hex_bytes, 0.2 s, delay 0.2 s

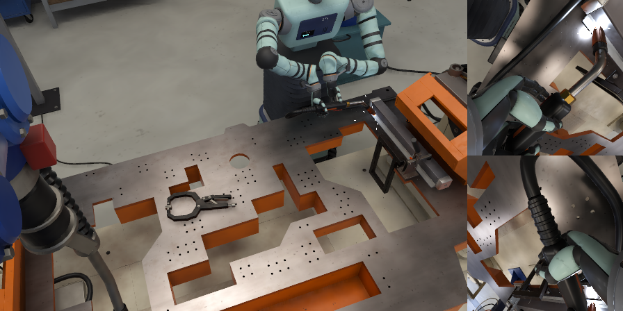R 330 1312 1396, 51 8 -86, -16 99 0, 4, tips 13 28 101, 18 50 102, 3 38 103. L 399 1318 1454, 22 26 -94, 10 -97 -24, 46, tips 12 -9 105, 18 -68 105, 4 -68 105. Base. Camera 1435, -5 75 66, 100 6 0

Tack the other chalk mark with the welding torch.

800800800800800800FFF8008008008008008008007F87EE8008008008008008003E98008288008017BA8018007B8801800800800
